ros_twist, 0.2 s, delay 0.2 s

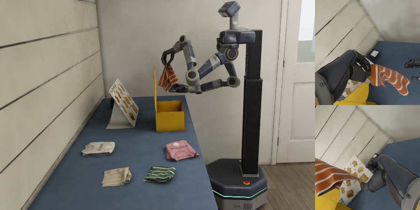R 497 -73 151, 55 83 7, 82 -56 12, 51, tips 15 14 125, 21 80 125, 4 80 126, -13 80 122, -28 83 110. L 522 52 368, 23 -9 -97, -90 36 -24, 1, tips 16 -42 122, 21 -57 124, 4 -57 124, -12 -54 121, -28 -56 109. Base. Camera 270 2323 728, 14 -95 -29, -99 -13 -4

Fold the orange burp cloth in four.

right_twist: {linear: {x: 0.007, y: 0.011, z: 0.002}, angular: {x: 0.01, y: -0.07, z: -0.25}}
right_gripper: {position: 0.050}
right_thumb: {thumb_x: -0.001, thumb_y: -0.022, thumb_z: 0.000}
right_index: {index_x: 0.000, index_y: 0.015, index_z: 0.000}
right_middle: {middle_x: 0.000, middle_y: 0.003, middle_z: -0.005}
right_ring: {ring_x: 0.000, ring_y: 0.000, ring_z: 0.000}
right_little: {little_x: 0.000, little_y: 0.000, little_z: 0.000}
left_twist: {linear: {x: 0.001, y: -0.015, z: 0.000}, angular: {x: -0.01, y: 0.00, z: 0.27}}
left_gripper: {position: 0.000}
left_thumb: {thumb_x: 0.000, thumb_y: 0.000, thumb_z: 0.000}
left_index: {index_x: 0.000, index_y: 0.000, index_z: 0.000}
left_middle: {middle_x: 0.000, middle_y: 0.000, middle_z: 0.000}
left_ring: {ring_x: 0.000, ring_y: 0.000, ring_z: 0.000}
left_little: {little_x: 0.000, little_y: 0.000, little_z: 0.000}
cmd_vel: {linear: {x: 0.000, y: 0.000}, angular: {z: 0.00}}
